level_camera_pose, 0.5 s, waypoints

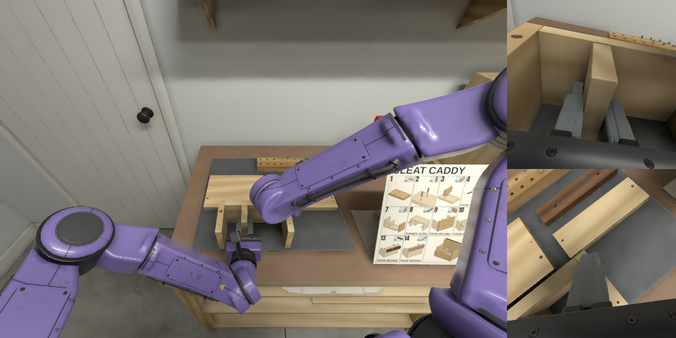R 104 464 362, 32 76 57, 87 0 -49, 0. L -27 561 354, -1 21 98, 100 0 1, 22. Base. Head -15 43. Camera 616, 0 68 73, 100 0 0
R526616340532576557587500451000 L493640338499521598600500501022 B500500500 E500500

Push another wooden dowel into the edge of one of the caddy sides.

R526622340532576557587500451000 L493640338500521598600500500000
